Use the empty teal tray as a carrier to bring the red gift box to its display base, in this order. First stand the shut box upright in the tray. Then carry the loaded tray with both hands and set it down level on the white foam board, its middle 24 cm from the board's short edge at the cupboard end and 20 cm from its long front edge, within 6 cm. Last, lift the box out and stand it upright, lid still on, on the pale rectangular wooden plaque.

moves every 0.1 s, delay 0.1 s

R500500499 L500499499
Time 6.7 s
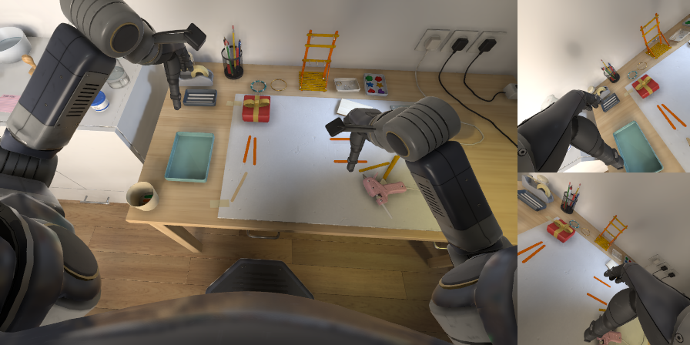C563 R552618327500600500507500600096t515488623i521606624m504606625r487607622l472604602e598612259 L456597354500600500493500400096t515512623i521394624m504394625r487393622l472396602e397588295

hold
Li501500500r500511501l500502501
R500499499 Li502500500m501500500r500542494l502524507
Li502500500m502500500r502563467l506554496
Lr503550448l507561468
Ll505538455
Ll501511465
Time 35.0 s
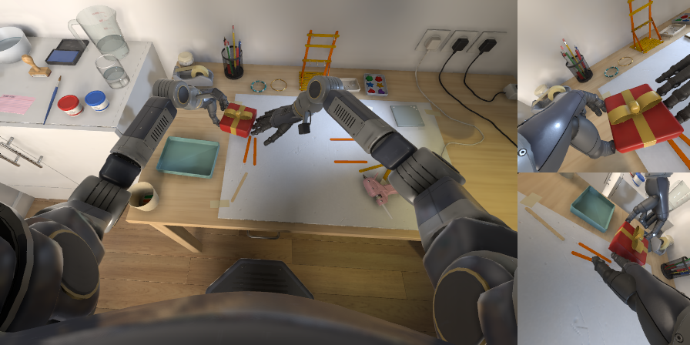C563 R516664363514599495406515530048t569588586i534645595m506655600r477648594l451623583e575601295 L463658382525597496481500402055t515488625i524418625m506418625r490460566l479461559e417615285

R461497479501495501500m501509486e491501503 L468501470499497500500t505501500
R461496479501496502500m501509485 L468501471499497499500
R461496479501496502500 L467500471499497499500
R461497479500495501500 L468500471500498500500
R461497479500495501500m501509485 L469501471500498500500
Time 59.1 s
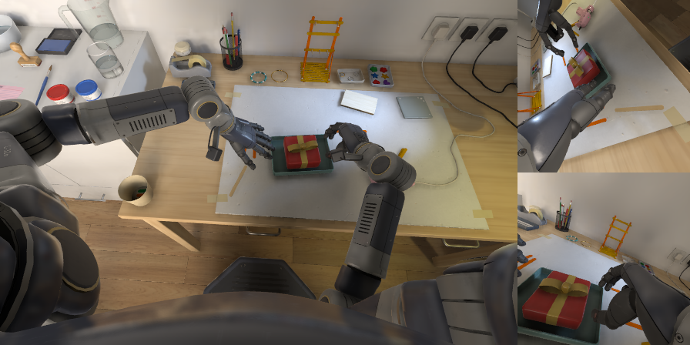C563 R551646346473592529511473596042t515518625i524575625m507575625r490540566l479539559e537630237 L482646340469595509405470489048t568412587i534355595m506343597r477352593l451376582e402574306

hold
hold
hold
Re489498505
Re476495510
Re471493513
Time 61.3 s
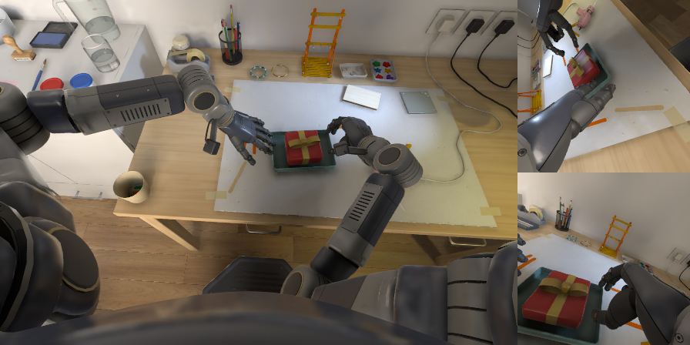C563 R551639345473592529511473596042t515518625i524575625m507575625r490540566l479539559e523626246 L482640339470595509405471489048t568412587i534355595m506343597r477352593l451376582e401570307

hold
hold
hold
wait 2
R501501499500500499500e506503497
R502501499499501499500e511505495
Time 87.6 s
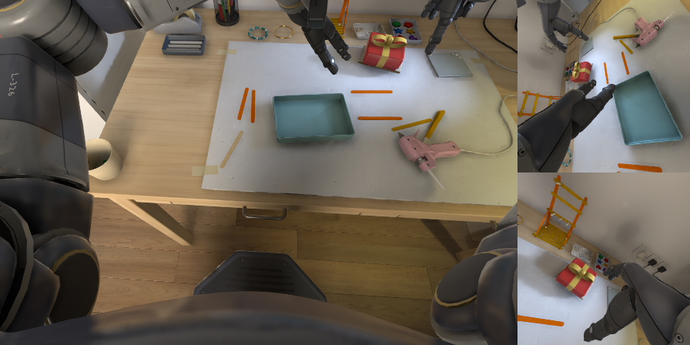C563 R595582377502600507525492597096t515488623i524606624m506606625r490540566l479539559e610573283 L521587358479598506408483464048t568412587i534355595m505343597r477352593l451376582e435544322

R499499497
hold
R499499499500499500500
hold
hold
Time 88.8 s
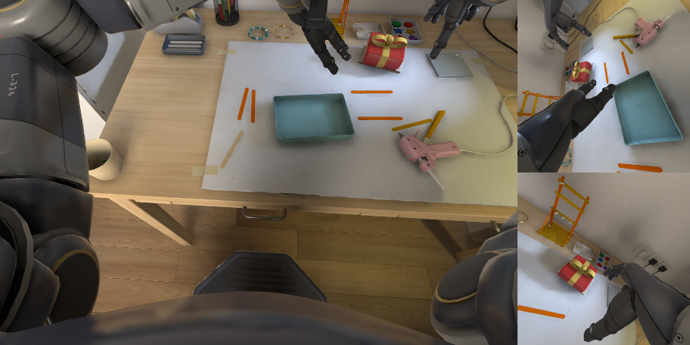C563 R595582375502600507524493597096t515488623i524606624m506606625r490540566l479539559e611573283 L521587358479598506408483464048t568412587i534355595m505343597r477352593l451376582e435544322

hold
hold
hold
hold
hold
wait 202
done
